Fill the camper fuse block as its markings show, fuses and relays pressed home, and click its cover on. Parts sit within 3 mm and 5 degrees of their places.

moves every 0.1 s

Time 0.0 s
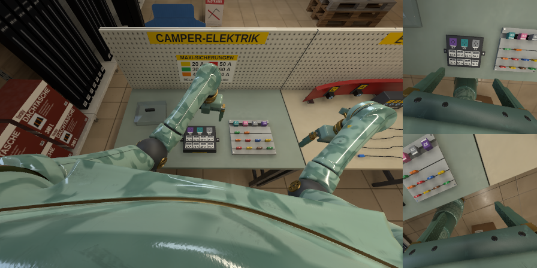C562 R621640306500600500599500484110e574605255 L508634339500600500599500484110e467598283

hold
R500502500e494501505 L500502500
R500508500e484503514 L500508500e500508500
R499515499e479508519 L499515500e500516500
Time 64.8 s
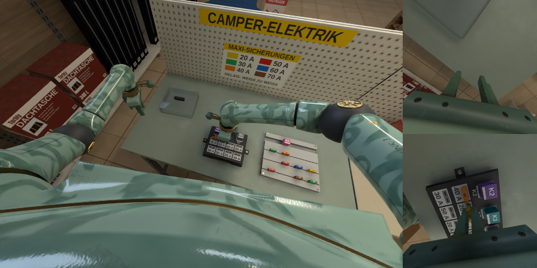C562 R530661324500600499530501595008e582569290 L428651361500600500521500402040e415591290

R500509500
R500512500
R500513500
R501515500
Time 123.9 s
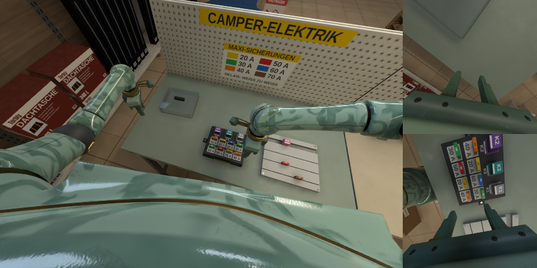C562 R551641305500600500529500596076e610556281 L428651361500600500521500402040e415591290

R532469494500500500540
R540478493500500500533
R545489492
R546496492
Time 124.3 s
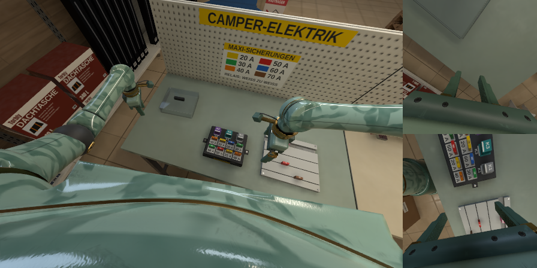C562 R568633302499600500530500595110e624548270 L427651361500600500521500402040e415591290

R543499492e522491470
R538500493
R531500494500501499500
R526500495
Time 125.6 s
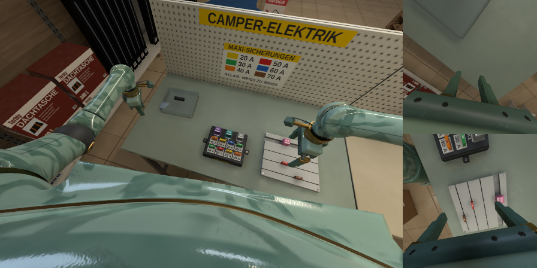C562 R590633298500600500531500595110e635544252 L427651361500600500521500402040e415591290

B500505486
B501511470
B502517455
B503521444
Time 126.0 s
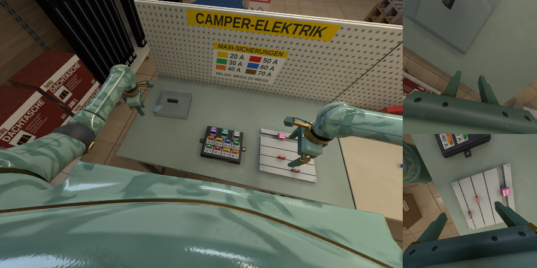C562 R590633298500600500531500595110e635544255 L427651361500600500521500402040e415591288

B503524436
B503526432
B503526430
B503524433
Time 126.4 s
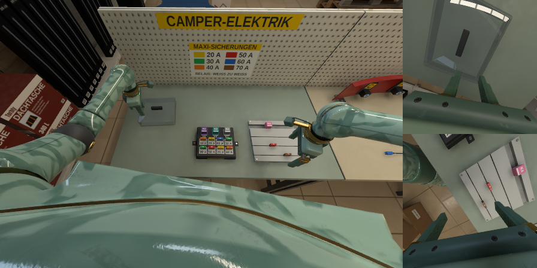C562 R590633298500600500531500595110e636544255 L428651361500600500521500402040e415591288

B502522441
B502518451
B502513464
B501508478
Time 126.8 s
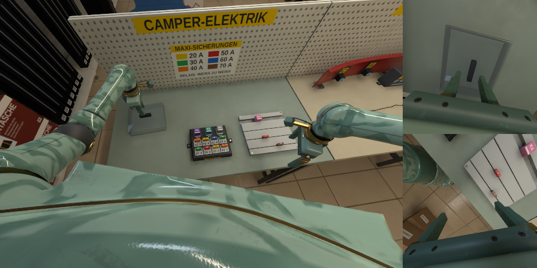C562 R590633298500600500531500595110e635544253 L428651361500600500521500402040e415591289

hold
hold
hold
hold
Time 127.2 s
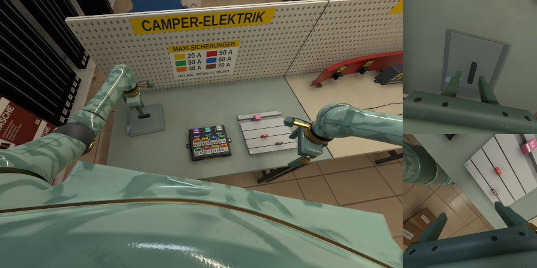C562 R590633298500600500531500595110e635544252 L427651361500600500521500402040e415591290

hold
L499504497
L499508494500499500500
L499511494
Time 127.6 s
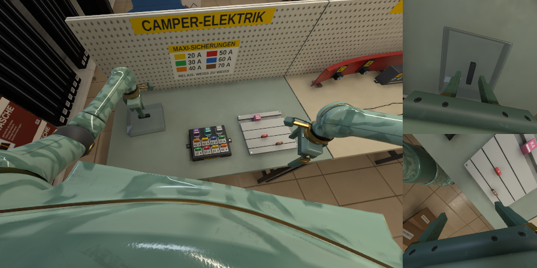C562 R590633298500600500531500595110e635544252 L427653360500600500522500402040e415591289

L499514495
L500515497
L500513499
L500510500
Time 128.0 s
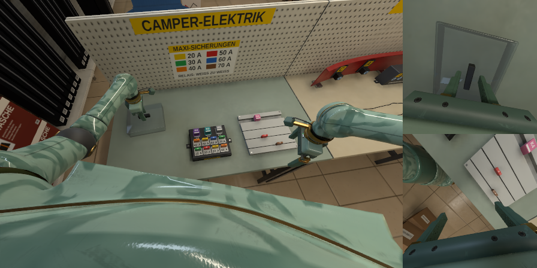C562 R590633298500600500531500595110e635544252 L427660359500600500522500402040e416592288

L500506500
L500502500
L500500500
L500500500500500500460
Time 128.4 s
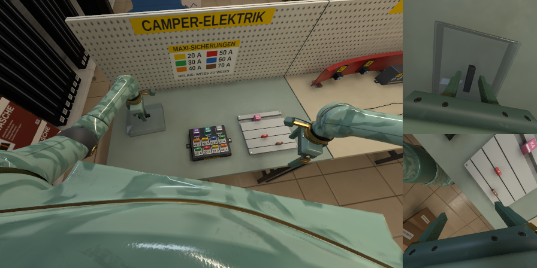C562 R590633298500600500531500595110e635544252 L427661359500600500522500402040e416593289

hold
hold
hold
L500498500
L499494500
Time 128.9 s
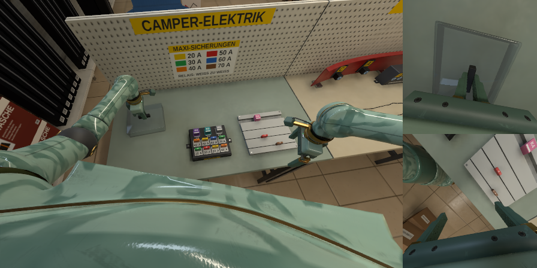C562 R590633298500600500531500595110e635544252 L427661359500600500522500402014e417593289

L499487500
L501479499
L504472498
L512467495
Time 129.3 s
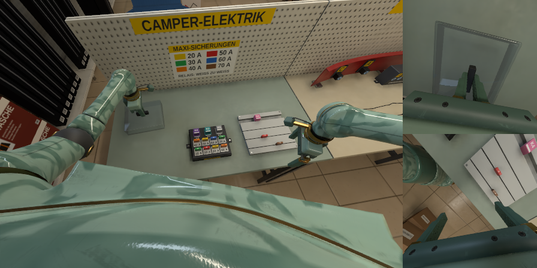C562 R590633298500600500531500595110e635544252 L428652359500600500522500402014e414592288

L521467491500501500500
L534476487
L544487483
L549495481499502500500
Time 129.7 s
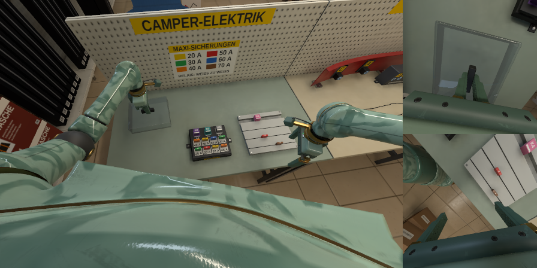C562 R590633298500600500531500595110e635544252 L441642354499600501521501402014e416594286

L551499480
L551500480500501499500e523512496
L550499480500501499500e525511496
L550499480500502500500e526509498
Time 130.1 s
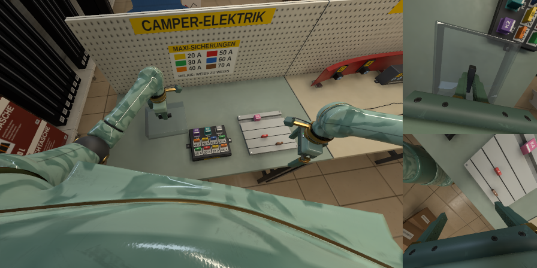C562 R590633298500600500531500595110e635544252 L463642345500600500519500402014e425599285

L549498481e527507499
L549499481500501499500
L549499481500502499500
L549499481
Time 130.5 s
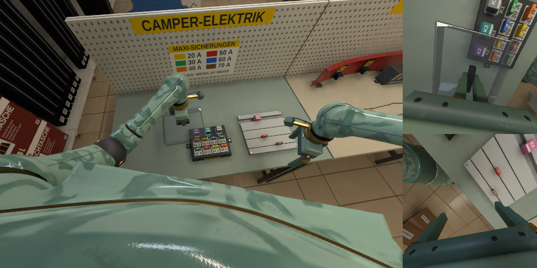C562 R590633298500600500531500595110e635544252 L485642337500600500517500401014e437601284

L548499481500501500500
L544499482500501500500
L540499484
L533499487500501499500
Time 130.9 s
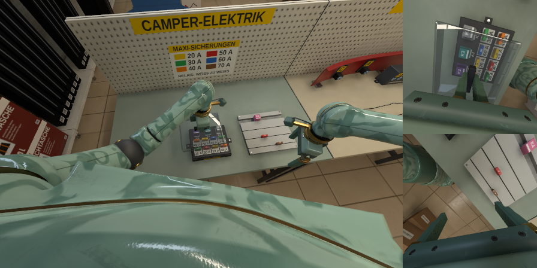C562 R590633298500600500531500595110e635544252 L505642329499600500515500401014e450601284

L525500490
L517503493500501500500
L511505496
L505506498
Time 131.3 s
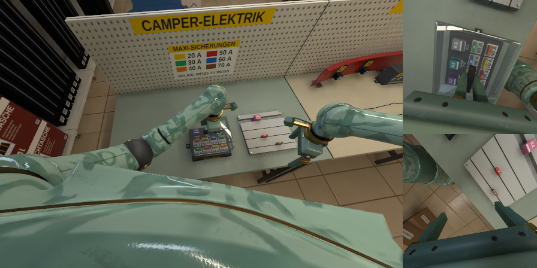C562 R590633298500600500531500595110e635544252 L513644326499600500514500401014e456601284

L501504499
L499502499
hold
hold
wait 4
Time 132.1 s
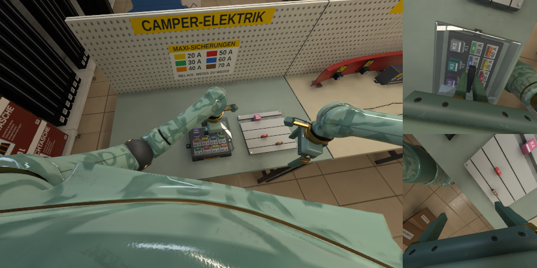C562 R590633298500600500531500595110e635544252 L513645326500600500514500401014e456601283

L499503499
L499506498499499499500
L499509498
L499511499
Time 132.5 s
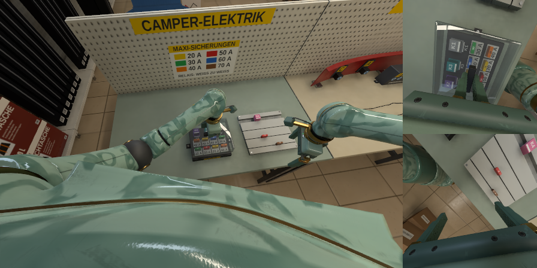C562 R590633298500600500531500595110e635544252 L513648325500600499515499401014e455601283

L499511499
L499510499
L500508500
L500507500
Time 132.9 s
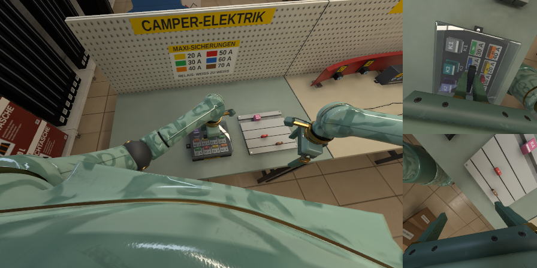C562 R590633298500600500531500595110e635544252 L513653325500600499515499401014e455602283

L500506499
L500507499
L500507500
L500510500
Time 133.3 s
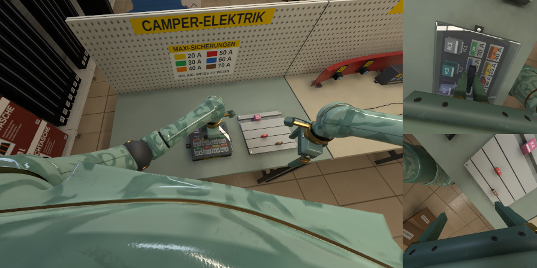C562 R590633298500600500531500595110e635544253 L513655326500600500515500401014e455602283

L500513500500500500500
L500516499
L500516499
L500514499
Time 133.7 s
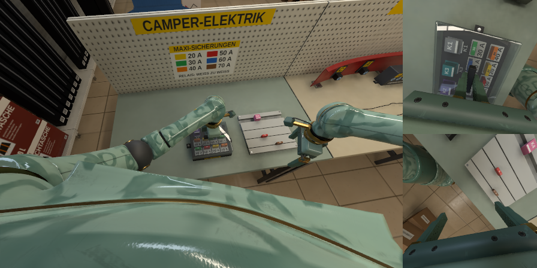C562 R590633299500600500531500595110e635544253 L514655326500600500515500401014e456601284

L500507499
L500500500
L500499500
L500498500
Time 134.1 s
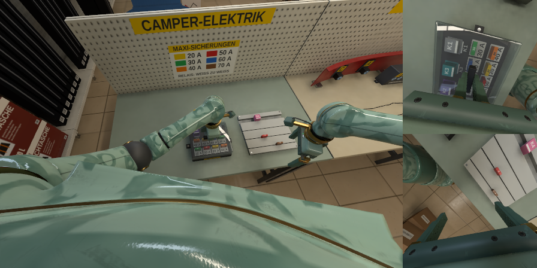C562 R590633298500600500531500595110e635544252 L513655325500600500515500401014e455602282

hold
hold
L500499500500500500527
hold
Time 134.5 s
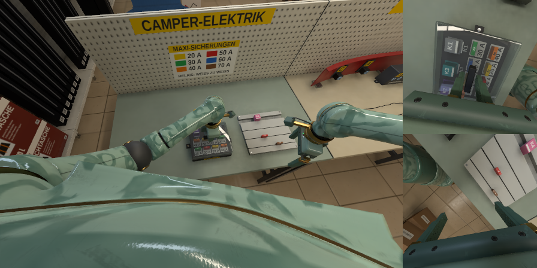C562 R590633298500600500531500595110e635544252 L513655325500600500515500401039e455602282

L500499499
hold
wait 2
L500498500
L500494500
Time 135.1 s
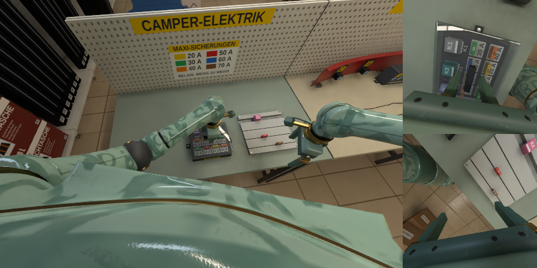C562 R590633298500600500531500595110e635544252 L513655325500600500515500401041e455602282

L500489500
L499482500
L499476499
L496468499
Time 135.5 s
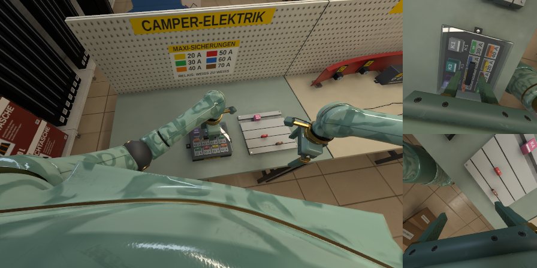C562 R590633298500600500531500595110e635544252 L513647325500600500515500401041e455602283

L492463498500500500540
L483463497500500500540e492500502
L474466494500500500540e470493516
L464476492499501500530e448486526
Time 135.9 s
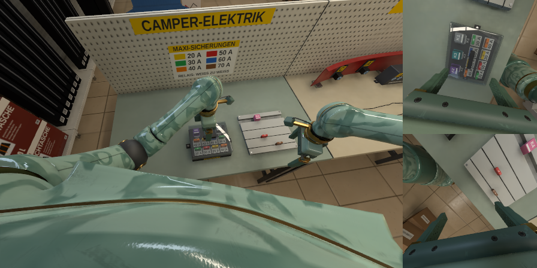C562 R590633298500600500531500595110e634544252 L506631324501600501515501401101e449601285

L457487490e439481524
L457495489e442482514
L461499490499500501500e450483506
L468500491e460485503
